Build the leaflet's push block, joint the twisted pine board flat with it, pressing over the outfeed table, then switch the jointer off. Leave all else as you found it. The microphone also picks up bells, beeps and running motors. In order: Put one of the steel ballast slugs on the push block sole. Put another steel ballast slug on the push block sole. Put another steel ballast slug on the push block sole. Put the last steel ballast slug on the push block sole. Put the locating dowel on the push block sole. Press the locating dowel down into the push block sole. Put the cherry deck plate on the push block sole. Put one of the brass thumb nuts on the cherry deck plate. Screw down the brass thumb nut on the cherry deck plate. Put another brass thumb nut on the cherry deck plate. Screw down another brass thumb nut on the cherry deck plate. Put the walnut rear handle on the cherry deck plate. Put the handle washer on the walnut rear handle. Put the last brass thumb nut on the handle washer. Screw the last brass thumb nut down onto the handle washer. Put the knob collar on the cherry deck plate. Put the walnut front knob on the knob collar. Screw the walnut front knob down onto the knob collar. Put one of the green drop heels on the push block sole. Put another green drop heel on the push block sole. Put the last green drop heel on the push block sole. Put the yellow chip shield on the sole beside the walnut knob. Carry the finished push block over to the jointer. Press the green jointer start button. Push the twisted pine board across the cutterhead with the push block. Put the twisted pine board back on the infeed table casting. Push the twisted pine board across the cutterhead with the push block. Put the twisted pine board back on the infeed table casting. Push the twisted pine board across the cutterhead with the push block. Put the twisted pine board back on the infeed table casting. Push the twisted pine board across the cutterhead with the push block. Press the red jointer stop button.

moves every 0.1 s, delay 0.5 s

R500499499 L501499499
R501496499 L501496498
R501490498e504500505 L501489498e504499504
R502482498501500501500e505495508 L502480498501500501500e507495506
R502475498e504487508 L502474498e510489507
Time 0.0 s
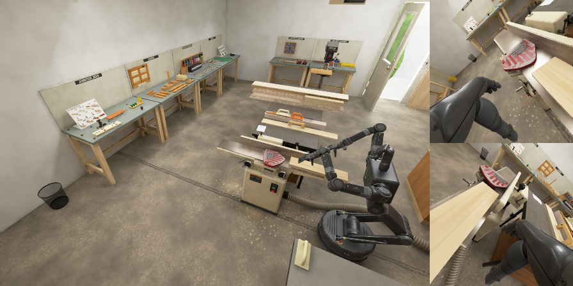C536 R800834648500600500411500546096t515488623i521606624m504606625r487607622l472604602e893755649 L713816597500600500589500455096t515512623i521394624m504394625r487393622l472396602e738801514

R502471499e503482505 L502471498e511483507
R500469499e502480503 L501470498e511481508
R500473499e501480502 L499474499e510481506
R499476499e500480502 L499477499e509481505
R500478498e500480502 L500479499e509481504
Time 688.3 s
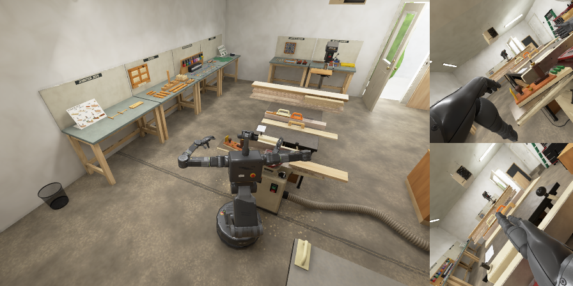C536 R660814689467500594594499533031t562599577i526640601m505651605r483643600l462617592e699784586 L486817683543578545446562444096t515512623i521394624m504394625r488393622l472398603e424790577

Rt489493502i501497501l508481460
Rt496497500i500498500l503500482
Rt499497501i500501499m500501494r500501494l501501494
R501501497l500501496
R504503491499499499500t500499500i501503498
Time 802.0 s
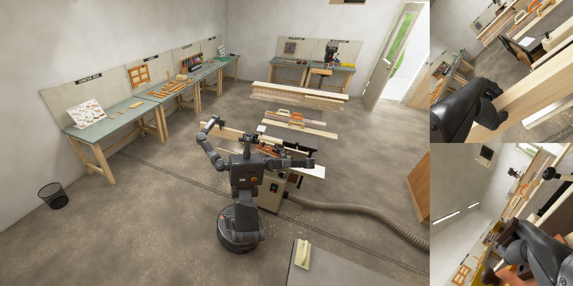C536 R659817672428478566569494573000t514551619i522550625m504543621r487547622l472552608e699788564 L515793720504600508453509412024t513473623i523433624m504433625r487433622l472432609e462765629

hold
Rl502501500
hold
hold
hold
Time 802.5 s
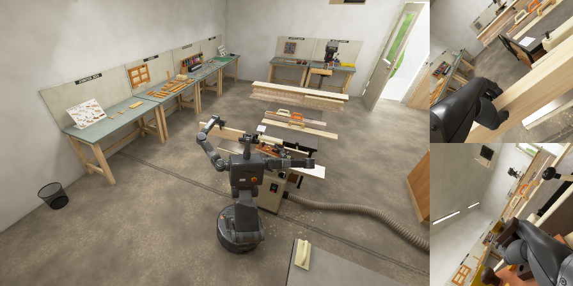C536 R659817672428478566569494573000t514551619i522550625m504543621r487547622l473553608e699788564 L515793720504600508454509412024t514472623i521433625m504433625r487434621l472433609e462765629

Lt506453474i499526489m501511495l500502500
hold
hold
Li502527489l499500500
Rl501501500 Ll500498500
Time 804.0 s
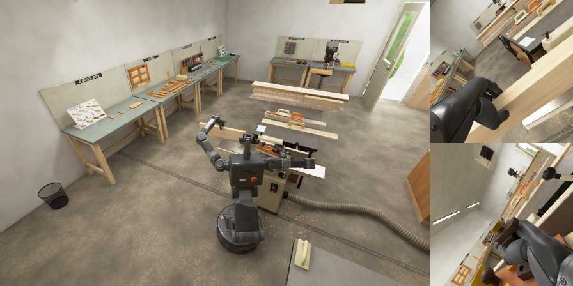C536 R659817672428478566569494573000t514551619i522550625m504543621r487547622l472554608e699788564 L515793720504600508453509412024t515472623i520432625m504433624r487434621l473434609e462765629

hold
hold
hold
hold
hold
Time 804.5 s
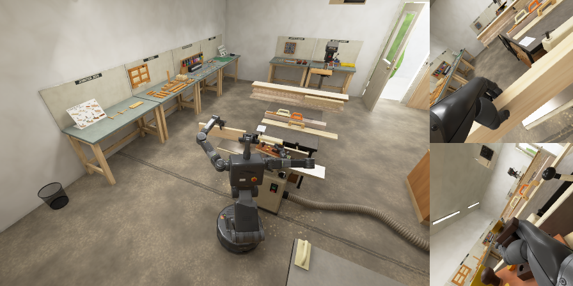C536 R659817672428478566569494573000t514551619i522550625m504543621r487547622l472554608e699788564 L515793720504600508454509412024t516472624i521432625m504433624r487435621l473433609e462765629

hold
hold
hold
hold
hold
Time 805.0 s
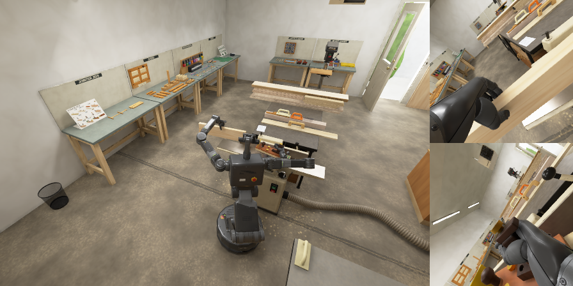C536 R659817672428478566569494573000t514551619i522550625m504543621r487547622l472554608e699788564 L515793720504600508454509412024t516472624i521432625m504433624r487435621l473434609e462765629

Rl502501500
hold
hold
hold
hold
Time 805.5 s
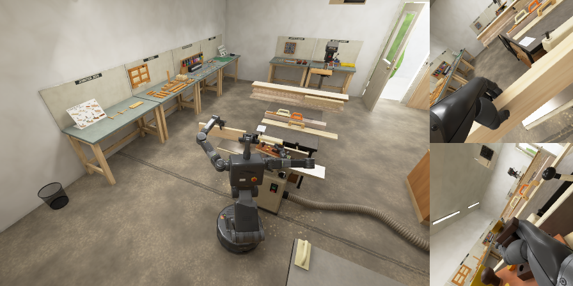C536 R659817672428478566569494573000t514551619i522550625m504543621r487547622l472554608e699788564 L515793720504600508454509412024t516472624i521432625m504433624r487435621l473434609e462765629

Rl502501500
hold
hold
hold
Rl501501500
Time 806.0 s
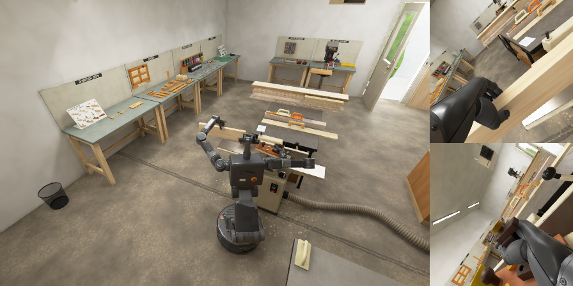C536 R659817672428478566569494573000t514551619i522550625m504543621r487547622l473554608e699788564 L515793720504600508454509412024t516472624i521432625m504433624r487435621l473434609e462765629

hold
hold
Lt503454474i499528488m500510496r501508497l500499500
Rl502501500
hold
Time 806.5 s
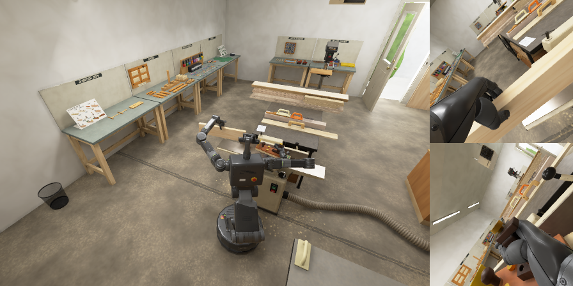C536 R659817672428478566569494573000t514551619i522550625m504543621r487547622l473555608e699788564 L515793720504600508454509412024t516472624i521432625m504433624r487435621l473434609e462765629

Li503529488l500501500
hold
hold
Lm501510497l500499500
hold
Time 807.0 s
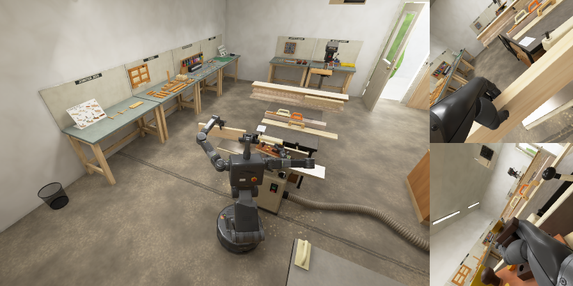C536 R659817672428478566569494573000t514551619i522550625m504543621r487547622l472555608e699788564 L515793720504600508454509412024t514472623i517432625m503433624r487435621l473433609e462765629

hold
hold
Lt504455475l500501500
hold
hold
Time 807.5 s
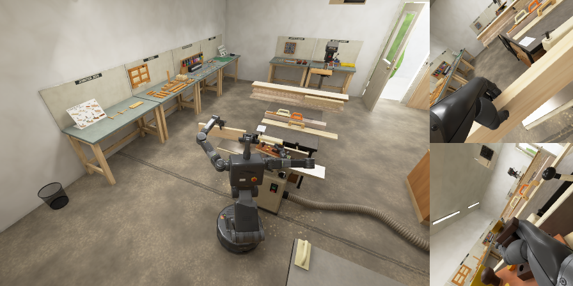C536 R659817672428478566569494573000t514551619i522550625m504543621r487547622l473556608e699788564 L515793720504600508454509412024t514472623i518432625m503433624r488435621l473434609e462765629

hold
hold
Ll500499500
hold
hold
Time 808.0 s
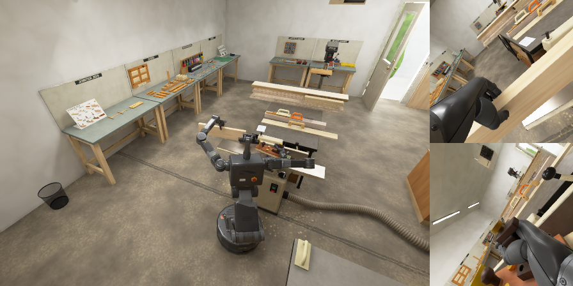C536 R659817672428478566569494573000t514551619i522550625m504543621r487547622l473556608e699788564 L515793720504600508454509412024t514472623i518432625m503433625r488435621l472434609e462765629

hold
hold
Rt509537471
hold
hold
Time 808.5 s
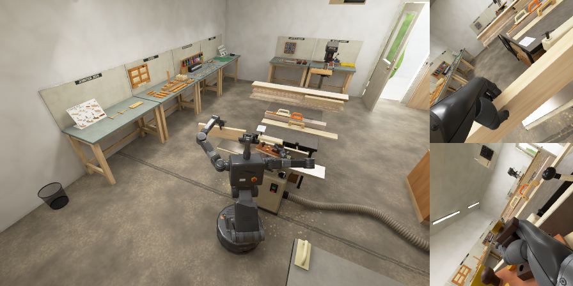C536 R659817672428478566569494573000t514551619i522550625m504543621r487547622l473556608e699788564 L515793720504600508454509412024t514472623i518432625m503433625r488435621l472433609e462765629

hold
hold
hold
Rl502501501
hold
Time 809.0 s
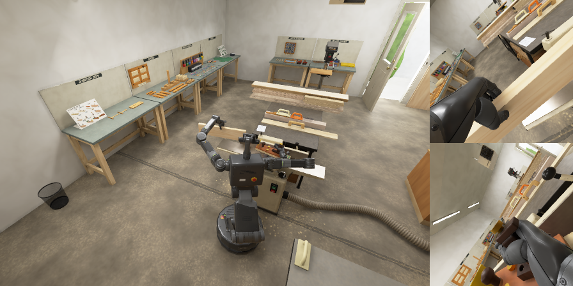C536 R659817672428478566569494573000t514551619i522550625m504543621r487547622l473556608e699788564 L515793720504600508454509412024t514472623i518432625m503433625r488435621l472433609e462765629

hold
Rl502499500
hold
hold
Rl502499500
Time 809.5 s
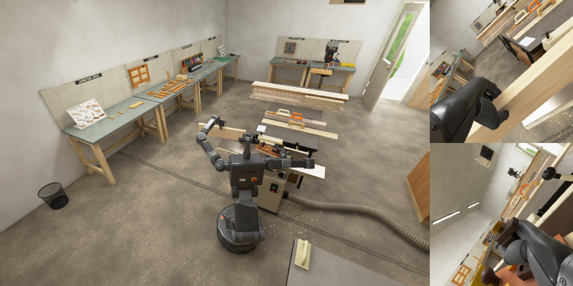C536 R659817672428478566569494573000t514551619i522550625m504543621r487547622l473556609e699788564 L515793720504600508454509412024t514472623i518432625m503433625r488435621l472433609e462765629

Lr500507498l500501500
hold
hold
hold
Ll500499500
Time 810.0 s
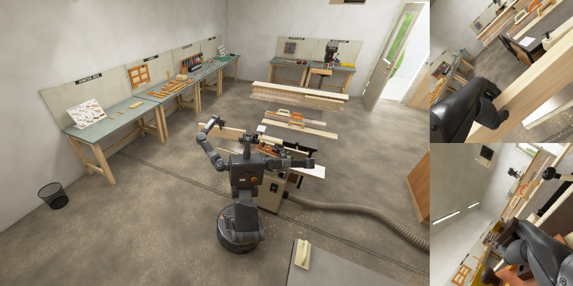C536 R659817672428478566569494573000t514551619i522550625m504543621r487547622l473555609e699788564 L515793720504600508454509412024t514472623i518432625m503433625r488435621l472433609e462765629

hold
hold
hold
hold
Rl501499500
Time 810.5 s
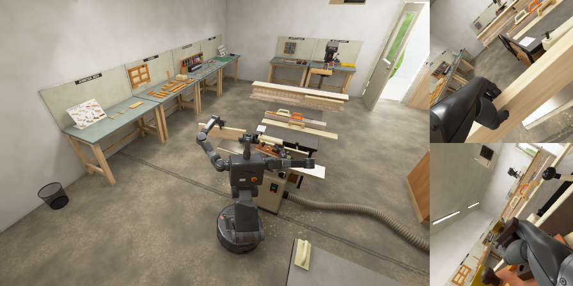C536 R659817672428478566569494573000t514551619i522550625m504543621r487547622l473554609e699788564 L515793720504600508454509412024t514472623i518432625m503433625r487435621l472434609e462765629

hold
hold
hold
Rl503499500
hold
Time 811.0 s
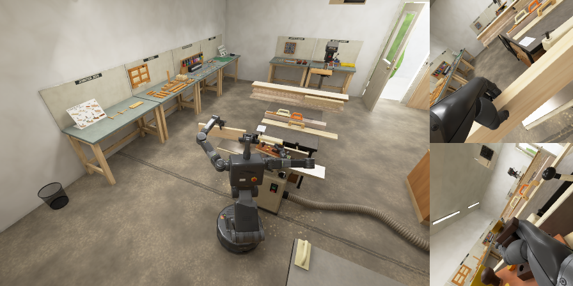C536 R659817672428478566569494573000t514551619i522550625m504543621r487547622l473554609e699788564 L515793720504600508454509412024t514472623i518432625m503433625r487435621l472433609e462765629

hold
Rl501500500
hold
hold
Rl502499500
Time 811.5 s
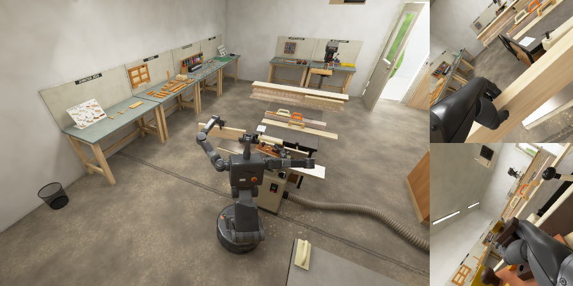C536 R659817672428478566569494573000t514551619i522550625m504543621r487547622l472553609e699788564 L515793720504600508454509412024t514472623i518432625m503433625r487435621l472433609e462765629

hold
R492495502l503499499
R483494509
R469495518500499500500l502500500
R457495526500499499500l501502501
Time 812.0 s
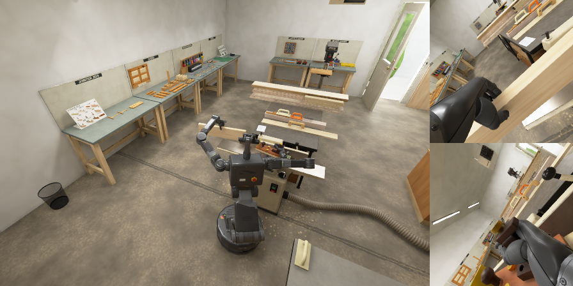C536 R659817672428478566569494573000t514551619i522550625m504543621r487547622l472552609e699788564 L515793720504600508454509412024t514472623i518432625m503433625r487435621l472433609e462765629

R451496530500500499500
R450495530500500499500l502500500
R452495529499500499500
R453495529499500498500l503499499
R453494529
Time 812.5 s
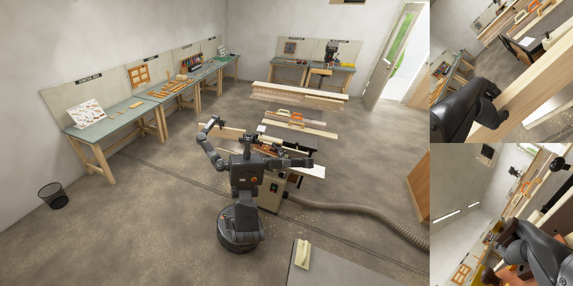C536 R651817677428479566568493573000t514551619i522550625m504543621r487547622l473551609e700791569 L515793720504600508454509412024t514472623i518432625m503433625r487435621l472433609e462765629

R453495529500500498500e479515550
R452495530l501502500e476512550
R451495530500499498500e472511549
R451495529500499498500e469511546
R454497528499500498500e467510543
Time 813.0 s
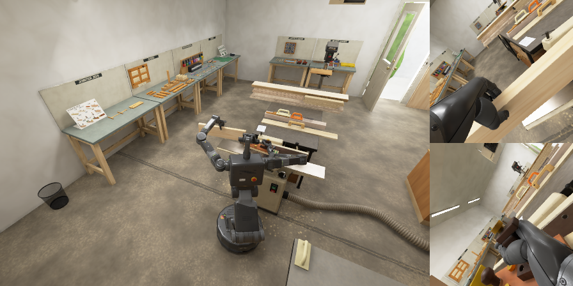C536 R627818694426483566567492573000t514551619i522550625m504543621r487547622l473551609e697801592 L515793721504600508454509412024t514472623i518432625m503433625r487435621l472433609e462765629

R464502521l502501500e471510533 L499494497
R478512512t509536473i496471482l501500500e479511520
R490522504500500500500e486513510
R498527500i496471483e490514505
R501526498
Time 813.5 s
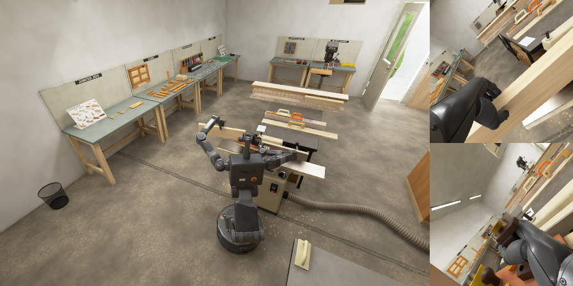C536 R604819710425487565566489574000t514551619i522550625m504543621r487547622l472552608e685808616 L515793721504600508454509412024t514472623i518432625m503433625r487435621l472433609e462765629

R500521498
R499514498l502499500
R500509498500500499500t508533477i496473485m502492496
R500504498t503516491i498487494m501497498l501500500
R500501498500500500500t500499500i500499500m500501500l500501500
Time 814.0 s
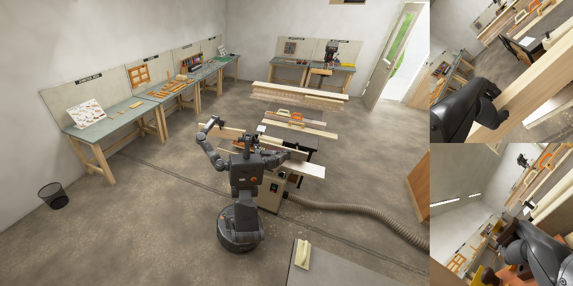C536 R595828715425488565566489574000t514551619i522550625m504543621r487547622l472552608e675815626 L515793721504600508454509412024t514472623i518432625m503433625r487435621l472433609e462765629

Ri499501500r500501500l499502500
Rt499499500i499501500m499502500r500502500l499502500
Rt499499500i499500499m499503500r500503500l500503500
Rt499496500i499502499m499505500r500505500l500504500
Rt499483504i500512499m499516503r500514500l503508500
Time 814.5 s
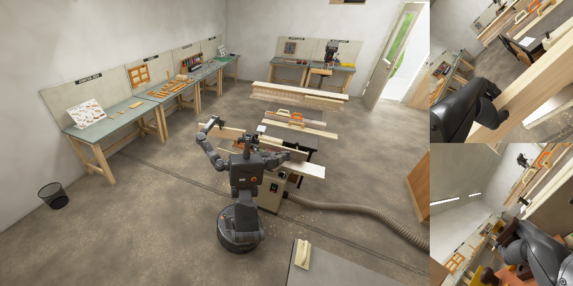C536 R596836715425489565566488574000t515550619i523551626m504543622r487547622l472552608e673819626 L515793720504600508454509412024t514472623i518432625m503433625r487435621l472433609e462765629

Rt499470505i500519498m499518503r499518500l504515500
Rt499463505i499524497m500523503r498523501l504521500
Ri498518500m501520502r500520500l502526499
Rt500482501i499514501m501521501r501514500l500520500
Rt500493501i500506502m501516501r501508499l499509500
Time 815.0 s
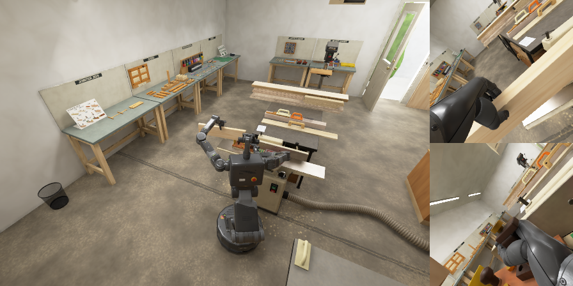C536 R596836715425489565566488574000t516549618i522556626m503546621r487552622l471556608e673819626 L515793720504600508454509412024t514472623i518432625m503433625r487435621l472433609e462765629

Rt500499500r501506499l499500501
Rl499500500
Rr500503500l499501500
hold
R502500497498502500500
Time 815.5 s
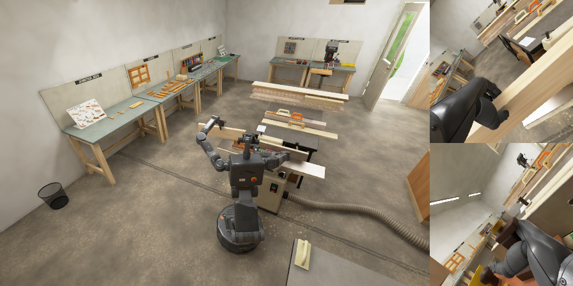C536 R596836715425489565566488574059t514508624i521584625m504579625r487581622l474588609e673819626 L515793720504600508454509412024t514472623i518432625m503433625r487435621l472433609e463765629

R506501495494504500500 Lt505455475m500510496r500507497l500501500
R512501491490507499500
R517500488487510498500
R521498483488509498500
R522496479492506498500e517486486 Lr500506498l500499500
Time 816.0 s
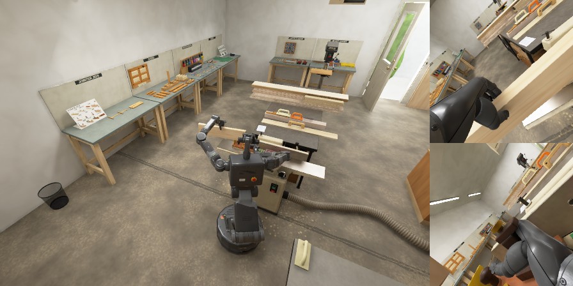C536 R596836715425489565566488574062t515509624i521585626m504586626r487586622l473588609e673819626 L515793720504600508454509412024t514472623i518432625m503433625r487435621l472433609e463765629

R523492476e520486481
R524487473499501500500t500502501m500499500r500499500l500498500
R528481470t501503501r500497500l500497500
R532474469500500500500t501511500i499495500m500497500l500498500
R538474470499501499500t500501500i500498500
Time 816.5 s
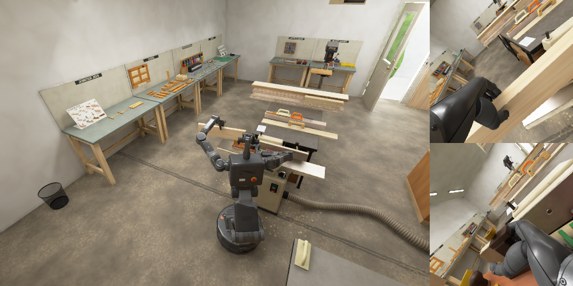C536 R603838710434504575575499566062t515509624i521585626m504586626r487586622l473588609e678815622 L515793720504600508454509412024t514472623i518432625m503433624r487435621l472434609e462765629

R545479471498502498500t500498500m500499500
R549485472498503498500 L502495498500499500500
R549488473498503498500 L506495497501498500500
R550489473498503499500 L514494496501496500500
R550488473498503499500 L522492495502494500500
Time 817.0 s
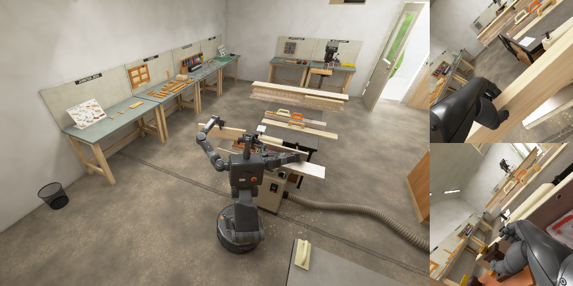C536 R617830696435506576576500565053t515515625i521583626m504584626r487584622l473585609e690807608 L515793720504600508454509412024t514472623i518432625m503433624r486435621l472433609e462765629

R551487472499503498500 L529491494502493500500
R552487472498503498500e496480439 L533491493502491500500e515485502
R552488472498503498500e492484441 L532492493502491499500e517484503
R551487472498503498500e488487445 L529492493502492499500e517486503
R551487472498503498500e485490449 L521493495501494499500e514490502
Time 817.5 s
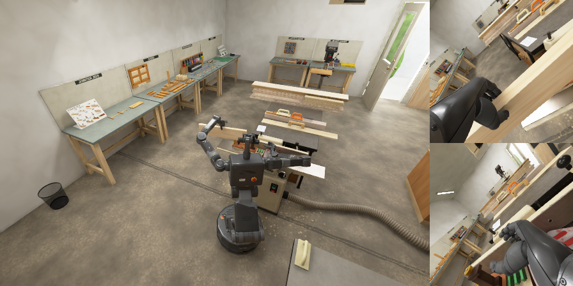C536 R639824684439511579579500561057t515511625i521583626m504583626r487584622l473586609e699795579 L517793720504600509456510411024t514472623i518432625m503433624r486435621l472433609e463764629

R550487472498503498500e483496452 L514494496501496500500e511493502
R543489476498503499500e485502461 L506494497e506496501
R534491481498502499500 L502495498501499500500e503497500
R521494488499501499500 Le501498499
L499496498500500500500
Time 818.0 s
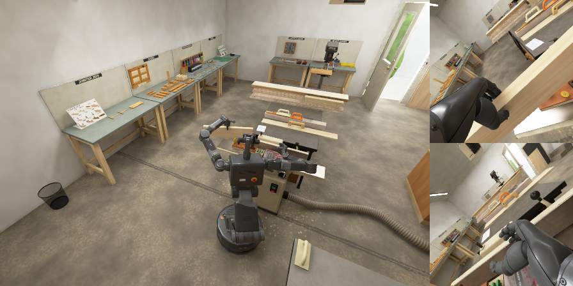C536 R668818669444516581582500557057t515511625i521583626m504583626r487584622l473586609e697785550 L534791717504599512470513405024t514472623i518432625m503433624r486435621l472433609e470758631

R500498498
hold
hold
hold
hold
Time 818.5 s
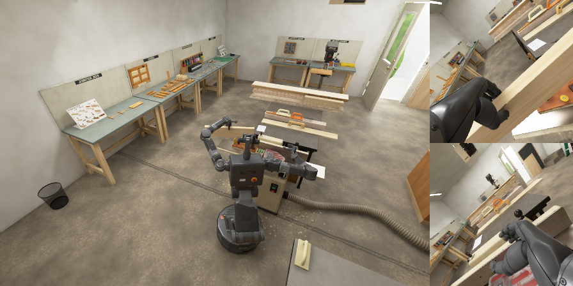C536 R686814659447520583584500554057t515511625i521583626m504583626r487584622l473586609e690786532 L537791717503599513473513405024t514472623i518432625m503433624r486435621l472433609e473756631

hold
hold
hold
hold
hold
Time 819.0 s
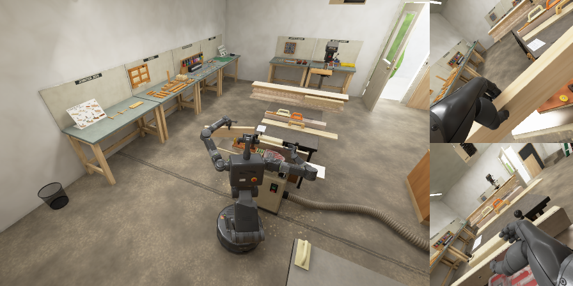C536 R686814659447520583584500554057t515511625i521583626m504583626r487584622l473586609e689786532 L537791717504599513473513405024t514472623i518432625m503433624r486435621l472433609e473756631

B499498499
B498494497
B496487493
B493480489
R503500498 B491474486
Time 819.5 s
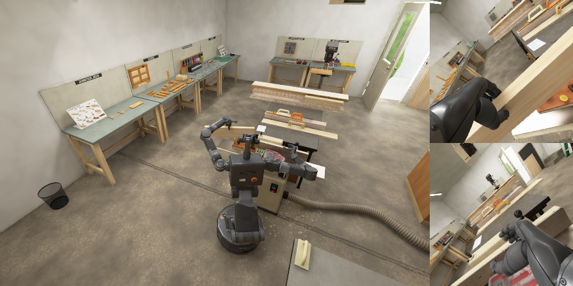C536 R686814659447520583584500554057t515511625i521583626m504583626r487584622l473586609e689786532 L537791717503599513473513405024t514472623i518432625m503433624r486435621l472433609e473756631

B489468483
B487463480
B485458478
B483453475
B482449472
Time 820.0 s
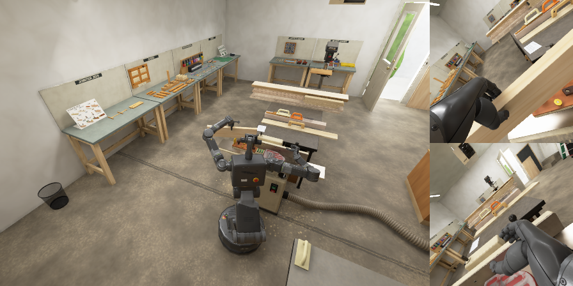C536 R694814655450520584586500552057t515511625i521583626m504583626r487584622l473586609e694786528 L547791715504599512471513405024t514472623i518432625m503433624r486436621l472433609e479756631

B480445470
B479442469
Lt504454475l500501500 B478440468
B477438467
B477437466
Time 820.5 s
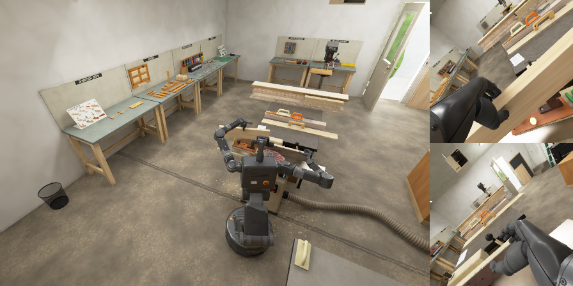C536 R724814636457520588590500544057t515511625i521583626m504583626r487584622l473586609e712786511 L582791709505599512463513408024t514472623i518432625m503433624r486435621l472433609e506756631

B477437465
L498495499 B476436465
Ll500499500 B476436466
B478439468
B479441468
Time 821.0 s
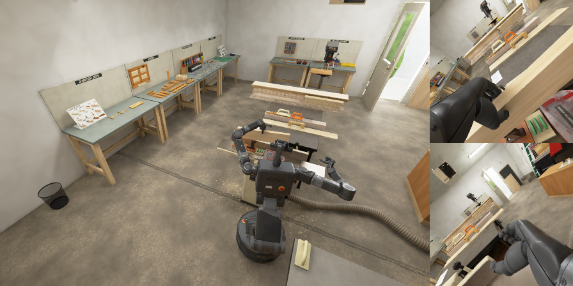C536 R765814605467520592594500533057t515511625i521583626m504583626r487584622l473586609e737786483 L633791694506599511452513413024t514472623i518432625m503433624r486435621l472434609e547756626

B480445470
B481449472
B482452474
B484456476
B486460478
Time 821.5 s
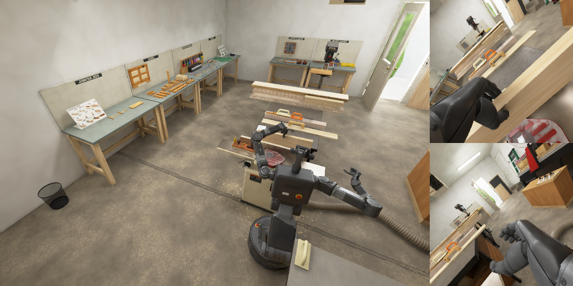C536 R803814567479519596598500521057t515511625i521583626m504583626r487584622l473586609e760786449 L684791672507599511441513420024t514472623i518432625m503433624r486435621l472433609e590756616

B489466482
B491472485
B492478488
B494484492
B497490495
